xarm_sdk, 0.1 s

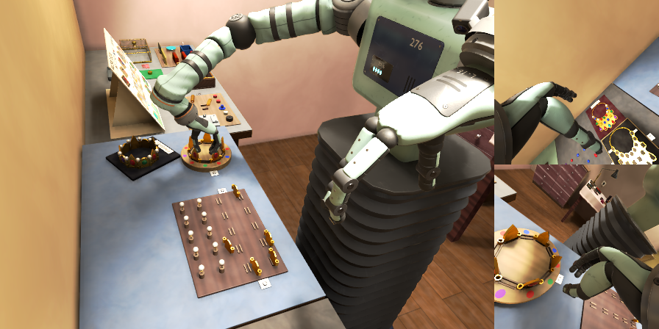R 423 -249 88, 5 -2 -100, -97 25 -6, 22, tips 12 22 105, 20 57 105, 5 57 105. L 420 373 462, 0 0 -100, -100 0 0, 81, tips 13 10 103, 18 -89 104, 3 -90 105. Base. Camera 615 533 651, -31 -73 -61, -94 34 6
right.set_servo_cartesian([422.6, -248.7, 87.8, -176.7, -0.2, -104.4])
right.set_gripper_position(236)
right.move_thumb(12.2, 21.9, 104.6)
right.move_index(19.9, 56.7, 105.5)
right.move_middle(5.1, 57.0, 105.4)
left.set_servo_cartesian([420.3, 373.2, 461.7, -180.0, -0.1, -90.0])
left.set_gripper_position(850)
left.move_thumb(12.7, 10.3, 103.3)
left.move_index(17.8, -89.0, 104.3)
left.move_middle(3.4, -89.5, 105.3)
base.move(0.0, 0.0, 0.0)

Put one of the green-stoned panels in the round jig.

right.set_servo_cartesian([415.6, -232.9, 88.5, -177.1, 0.1, -125.9])
right.set_gripper_position(239)
right.move_thumb(12.3, 21.6, 104.7)
right.move_index(19.9, 56.5, 105.4)
right.move_middle(5.1, 56.6, 105.3)
left.set_servo_cartesian([419.8, 372.7, 462.0, -180.0, -0.1, -90.0])
base.move(0.1, 0.1, 0.0)
